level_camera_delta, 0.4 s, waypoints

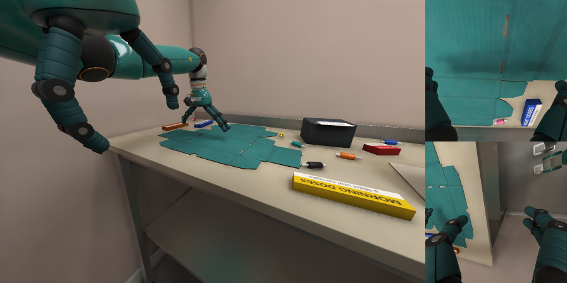R -96 26 186, 14 96 24, -52 28 -81, 99, tips 0 -59 146, 12 57 147, -12 57 147. L -36 129 552, 8 99 13, -84 0 54, 126, tips 0 102 126, 12 -102 129, -12 -102 129. Base. Head 22 19. Camera 162, 0 32 95, 100 0 0

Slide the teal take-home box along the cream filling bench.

R500500500500500500473t500511500i500482492m500482492 L500541500500500500500t500500500i500500500m500500500 B500500500 E499500
